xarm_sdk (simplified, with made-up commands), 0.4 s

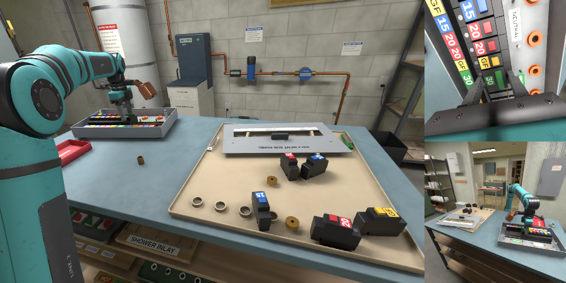R 586 578 959, 0 0 -100, 84 54 0, 53. Base. Camera 191 -280 1268, 66 57 -49, 63 -78 -6
arm.set_servo_cartesian([585.6, 577.7, 958.5, -180.0, -0.1, 122.7])
arm.set_gripper_position(411)
base.move(0.0, 0.0, 0.0)

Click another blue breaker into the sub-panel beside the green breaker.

arm.set_servo_cartesian([591.1, 541.1, 995.7, -179.9, 0.0, 124.2])
base.move(-0.2, -0.2, 0.0)
